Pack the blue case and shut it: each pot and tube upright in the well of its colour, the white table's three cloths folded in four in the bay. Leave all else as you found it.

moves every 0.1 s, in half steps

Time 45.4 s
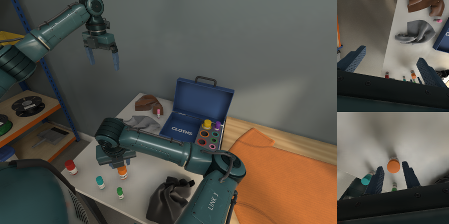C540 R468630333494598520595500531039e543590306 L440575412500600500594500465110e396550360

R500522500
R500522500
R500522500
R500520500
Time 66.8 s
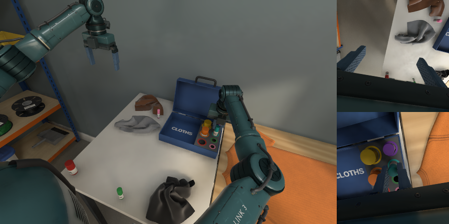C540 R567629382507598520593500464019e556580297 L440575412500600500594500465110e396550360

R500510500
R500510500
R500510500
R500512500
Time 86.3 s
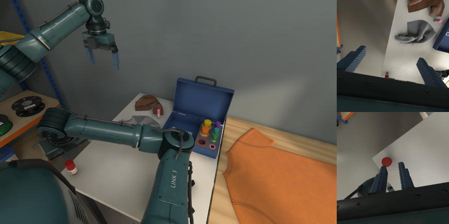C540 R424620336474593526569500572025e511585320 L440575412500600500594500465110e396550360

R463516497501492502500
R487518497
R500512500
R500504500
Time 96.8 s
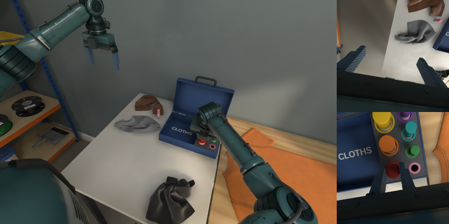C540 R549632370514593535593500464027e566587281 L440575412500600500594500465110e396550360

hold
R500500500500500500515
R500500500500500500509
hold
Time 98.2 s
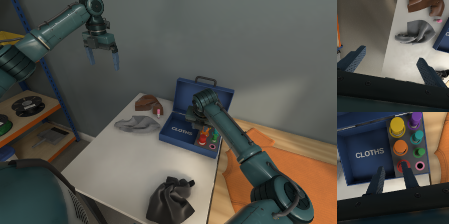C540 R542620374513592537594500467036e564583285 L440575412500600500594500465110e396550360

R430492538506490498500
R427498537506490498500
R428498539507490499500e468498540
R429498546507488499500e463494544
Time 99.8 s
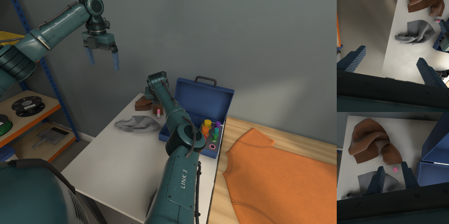C540 R498625419502585552600500497036e519580319 L440575412500600500594500465110e396550360

R499524506
R500512500
hold
hold
hold
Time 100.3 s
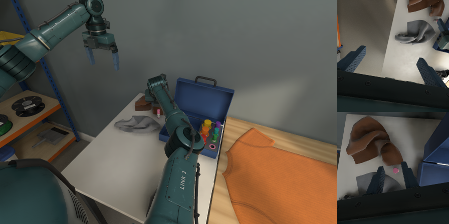C540 R498627420501585553600500497036e518582319 L440575412500600500594500465110e396550360

R503502500500500500497
R503506500
R501512502
R501516502
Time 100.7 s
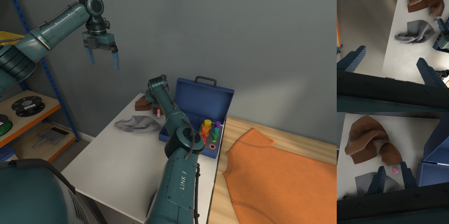C540 R499628420501585553600500497033e518583319 L440575412500600500594500465110e396550360

R501520502
R501524502
R500526500
R500524500
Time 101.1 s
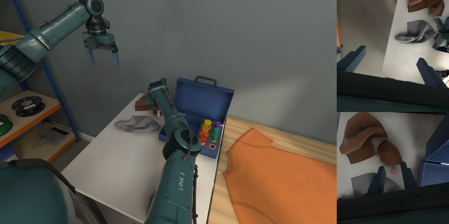C540 R499632420501585553600500497033e517585319 L440575412500600500594500465110e396550360

R500522500
R500518500
R500514500
R500508500
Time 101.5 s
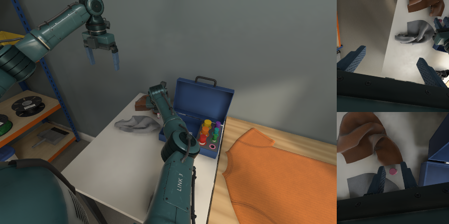C540 R499637420501585553600500497033e516587318 L440575412500600500594500465110e396550360

R500504500
hold
hold
R500500500500500500496
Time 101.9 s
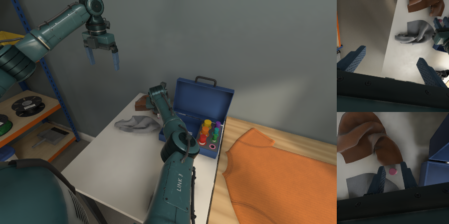C540 R499637420501585553600500497032e516587318 L440575412500600500594500465110e396550360

hold
R500500500500500500496
hold
R500500500500500500496
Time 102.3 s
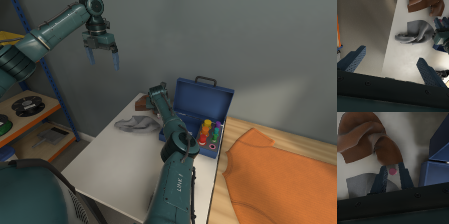C540 R499637420501585553600500497021e516587318 L440575412500600500594500465110e396550360

hold
R500500500500500500496
hold
R500500500500500500496
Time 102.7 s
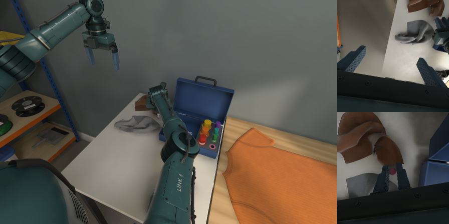C540 R499637420501585553600500497017e516587318 L440575412500600500594500465110e396550360

hold
R500500500500500500496
hold
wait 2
R500490500500500500506
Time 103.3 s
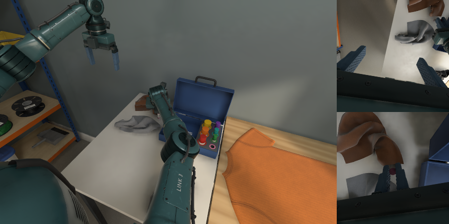C540 R499637420501585553600500497013e516587318 L440575412500600500594500465110e396550360

R500478500
R502458499e512476505
R502442499
R502426499
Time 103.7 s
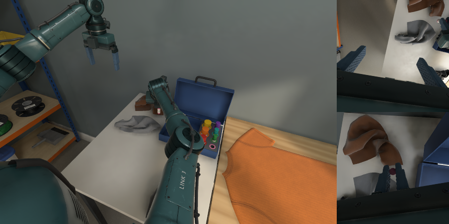C540 R499627420501585553600500497013e518583319 L440575412500600500594500465110e396550360

R502420493
R510430471500504500500
R518450446500508500500
R524474428500508500500e586504465
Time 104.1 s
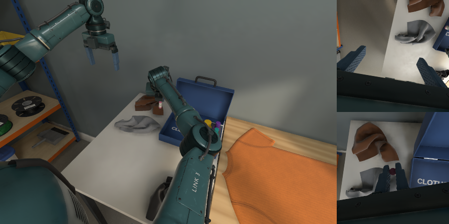C540 R501614412503584553600500493013e528579316 L440575412500600500594500465110e396550360

R526492419499510498500e583506459
R528502414497510500500
R529504416498510501500
R530502418498510501500
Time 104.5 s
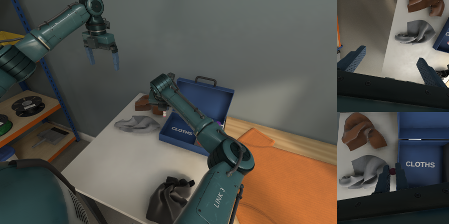C540 R507613394507584553599500486013e544581307 L440575412500600500594500465110e396550360

R533502418500510500500
R540504423499510498500
R549504428497510500500
R559504433498510501500
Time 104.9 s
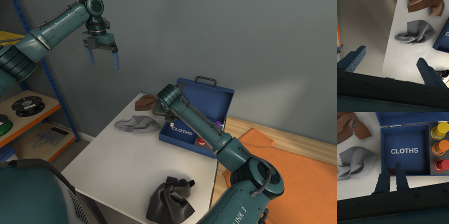C540 R516613378511585552598500479013e556583296 L440575412500600500594500465110e396550360

R567504439498510501500
R571506448500510500500e546496436
R574506454500508500500e543492433
R578504456500508500500
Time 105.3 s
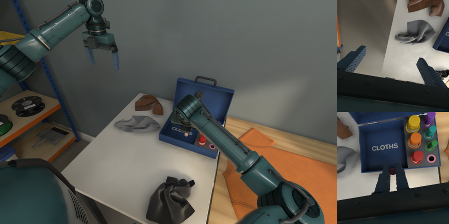C540 R530614368514584552596500473013e567583282 L440575412500600500594500465110e396550360

R579504458497508500500
R579504460498508501500
R579502470500510500500
R580498493500510500500
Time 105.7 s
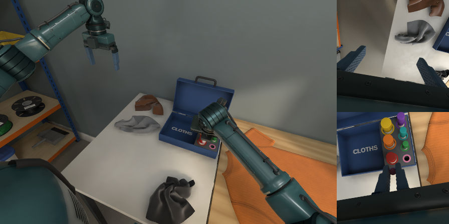C540 R549614359518585550594500466013e573582268 L440575412500600500594500465110e396550360

R575500518500508500500
R557518525499506498500
R535534523
R516536513
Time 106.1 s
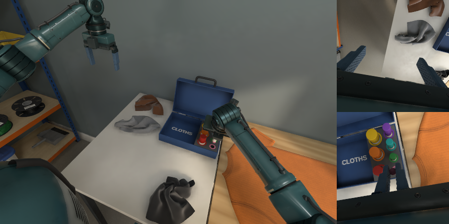C540 R560619364520585549593499463013e573583267 L440575413500600500594500465110e396550360

R505526503
hold
hold
R498500501
hold
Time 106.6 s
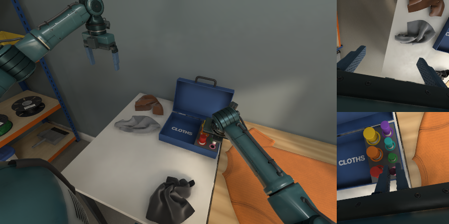C540 R560621364520585549593499463013e573584267 L440575412500600500594500465110e396550360

R500500500
hold
R500502500
R500506500501500502500
R500510500
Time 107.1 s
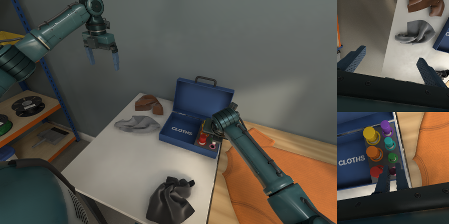C540 R560622364520585549593500463013e573584267 L440575412500600500594500465110e396550360

R500512500
R498512501
R498512501
R500510500
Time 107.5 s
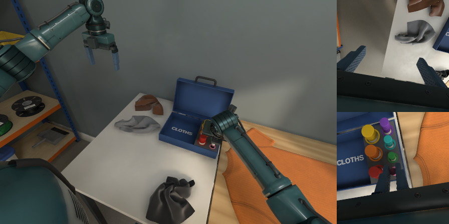C540 R560625364519585549593500463013e573585267 L440575412500600500594500465110e396550360

R500510500e502496499
R500510500
R501510502
R500512500
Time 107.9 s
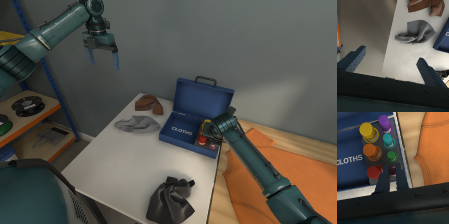C540 R560627364519585549593500463013e573585266 L440575412500600500594500465110e396550360

R500512500
R500512500
R500510500
R500510500
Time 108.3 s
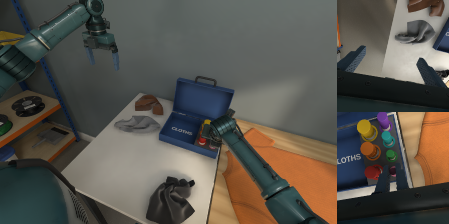C540 R560629364519585549593500463013e572586266 L440575412500600500594500465110e396550360

R500510500
R500512500
R500512500
R500512500
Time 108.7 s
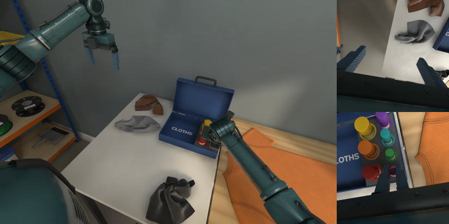C540 R560632364519585549593500463013e572587266 L440575412500600500594500465110e396550360

R500510500
R500510500
R500510500
R498512501
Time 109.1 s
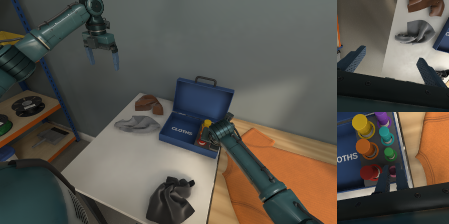C540 R560633364520585550593500463013e572588266 L440575412500600500594500465110e396550360

R500500500
hold
hold
hold
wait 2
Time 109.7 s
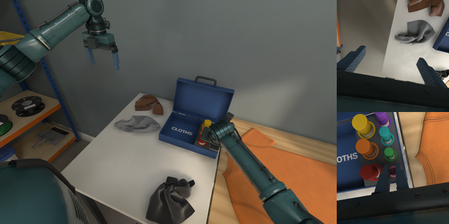C540 R560633364519585549593500463013e572588266 L440575412500600500594500465110e396550360

R500500500500500500514
R498500501500500500510
hold
R500500500
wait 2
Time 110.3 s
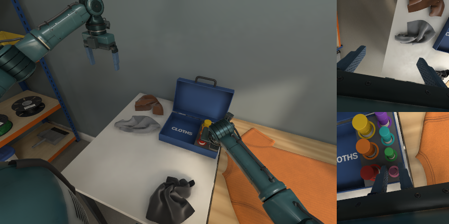C540 R560633364519585549593500463023e572588266 L440575412500600500594500465110e396550360

hold
R500492500
R500480500
R499460498
R498446494
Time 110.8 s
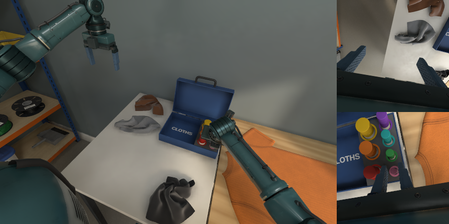C540 R560629364519585549593500463023e572586266 L440575412500600500594500465110e396550360

R488444479494496502500
R474454462487492503500
R461470447481488503500
R452486436478486502500
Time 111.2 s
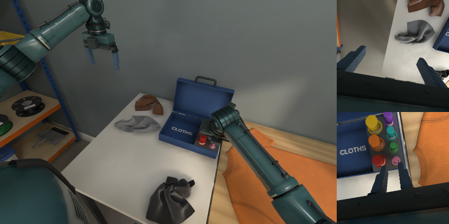C540 R554619357516589544595499468023e574582265 L440575412500600500594500465110e396550360

R448494429477486504500
R450496427477486504500
R450496427477484504500e505484488
R450496427477484504500
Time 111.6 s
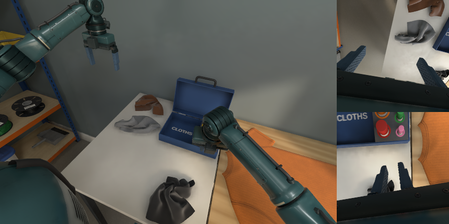C540 R543618341510595530598497479023e575580261 L440575412500600500594500465110e396550360

R448494429475486505500
R448494429475486505500
R448494429477486504500
R450496427477486504500
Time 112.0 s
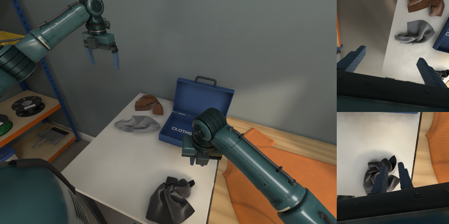C540 R532616326505599515599497490023e575578261 L440575412500600500594500465110e396550360

R449494426475484505500
R448494429475484505500
R453494435478486502500
R462494445481490503500e499486511
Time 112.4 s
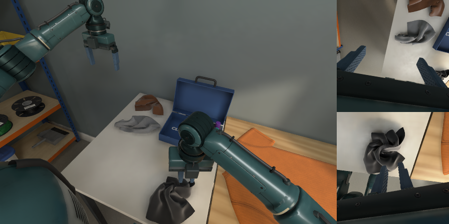C540 R523615312501600500600499501023e575578263 L440575412500600500594500465110e396550360

R472496461487492503500e499480508
R482498476491496502500e501484504
R491500489496498501500e501492502
hold
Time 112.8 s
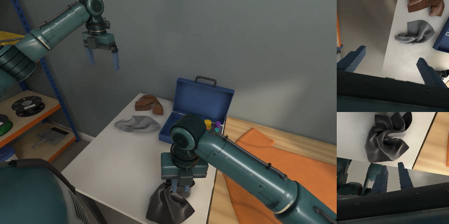C540 R518614305501600492600500506023e575575264 L440575412500600500594500465110e396550360

hold
R500500500
R500500500500500500511
R500502500500496500500
R502504499500492500500
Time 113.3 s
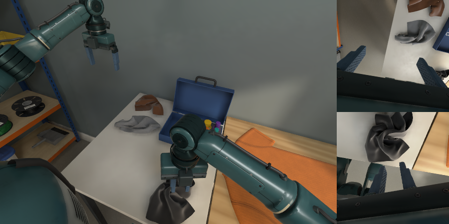C540 R518615305501600492600500507033e575575264 L440575412500600500594500465110e396550360

R504508499500486500500
R504510499501480502500
R507514499501474502500
R507516499501470502500
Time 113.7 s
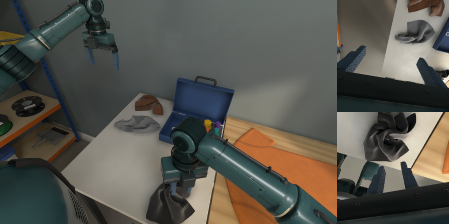C540 R519617305501600492598501521034e575576263 L440575412500600500594500465110e396550360

R507516499501468502500
R507516499501468502500
R507516496501468502500
R509516498501470502500
